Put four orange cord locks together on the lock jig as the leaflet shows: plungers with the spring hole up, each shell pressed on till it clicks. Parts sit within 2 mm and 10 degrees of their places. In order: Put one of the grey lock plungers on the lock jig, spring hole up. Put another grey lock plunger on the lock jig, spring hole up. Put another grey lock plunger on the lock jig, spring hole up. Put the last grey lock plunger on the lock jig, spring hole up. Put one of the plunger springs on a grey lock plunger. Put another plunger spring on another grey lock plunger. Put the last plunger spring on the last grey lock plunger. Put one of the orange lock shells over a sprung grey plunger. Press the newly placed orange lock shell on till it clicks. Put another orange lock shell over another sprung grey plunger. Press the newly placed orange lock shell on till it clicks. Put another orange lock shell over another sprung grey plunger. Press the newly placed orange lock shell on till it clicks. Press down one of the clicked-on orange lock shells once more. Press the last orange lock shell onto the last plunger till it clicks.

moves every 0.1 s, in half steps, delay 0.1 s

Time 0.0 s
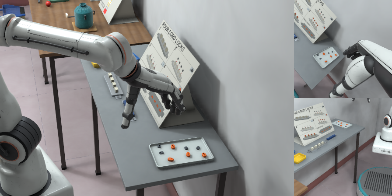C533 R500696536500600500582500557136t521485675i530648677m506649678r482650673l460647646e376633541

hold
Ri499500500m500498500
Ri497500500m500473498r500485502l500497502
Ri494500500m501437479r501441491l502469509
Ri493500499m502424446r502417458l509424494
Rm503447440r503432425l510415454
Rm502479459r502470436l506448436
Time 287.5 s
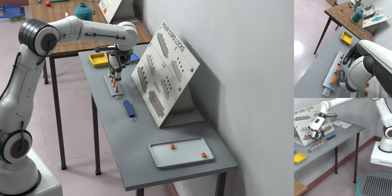C533 R467751685500600500474500597010t524544655i525590657m509561605r486557594l470555585e414655582

Rm499502507
Rm500502507
Rm500503507
Rm500503507
Rm499503507
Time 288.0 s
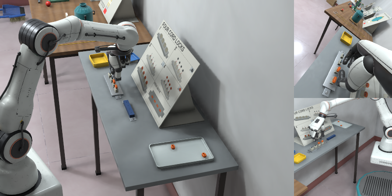C533 R467751685500600500474500597010t524544655i525590657m508562615r486557594l470555585e414655582

Rm499502506
Rm500501505
Rm500501505
Rm500500504
Rm500500504
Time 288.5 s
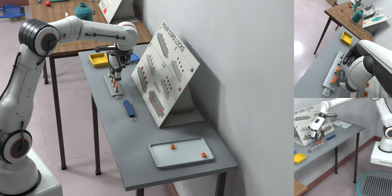C533 R467751685500600500474500597011t524544655i525590657m508564625r486557594l470555585e414655582

Rm500500504
R499496498m500500504
R501484496m499500504
R503472489m499500504
R511466463m500500504
R521470432m500500504
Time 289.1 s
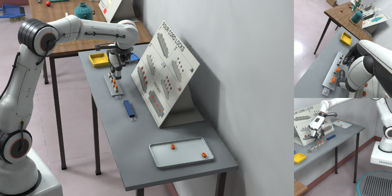C533 R468747684500600500474500597011t524544655i525590657m508563632r486557594l470555585e413654580

R531478403m500500504
R534488387m500500504
R536494380499502503500m500500504
R538494380m500500504
R539494377496502501500m500500504
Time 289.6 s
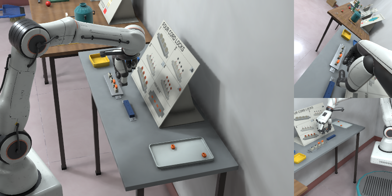C533 R476743657500600501475499597010t524544655i525590657m508563638r486557594l470555585e408649567

R540494381496502501500m500501504
R547496383496502501500m499501504
R555500387496502501500m499501504
R566502394496502501500m500501504
R572502400496502501500m500501504
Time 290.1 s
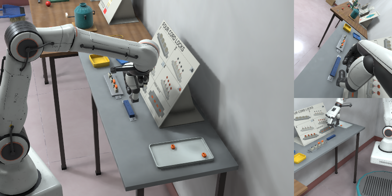C533 R489742626500600502477498597011t524544655i526589657m507563645r486557594l470555585e410649560

R579506402496502501500m500501504
R581506401496504501500m500501504
R580506404m500501504
R581506403m500501504
R580510406497502499500m500501504
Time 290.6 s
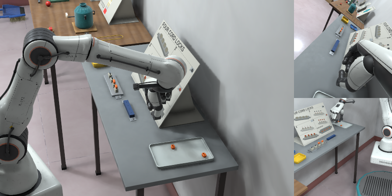C533 R510743600499600501479499598011t524544655i527589657m507565651r486557594l470555585e426654556

R577518409m500502504
R560536427497502499500m500502504
R539554453m500502504
R518548479m500502504
R504532492m500503504
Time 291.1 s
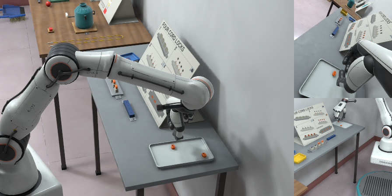C533 R526752581499600501481499598012t524545655i525590657m507566657r486557594l470555585e439663551

R497514499m500503504
Rm500503504
Rm500503504
Rm500503504
Rm500503504
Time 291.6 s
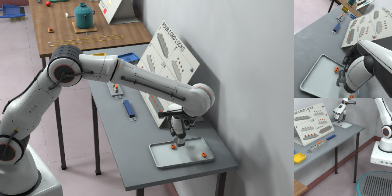C533 R527755581500600500481500598014t524544655i525590657m507570665r486557594l470555585e439663551

R497498497m500503504
R494498496m500503504
R489498493500502500500m500503504
R487498492m500503504
R484498489500502500500m500504504
R479498488500502500500m500504504
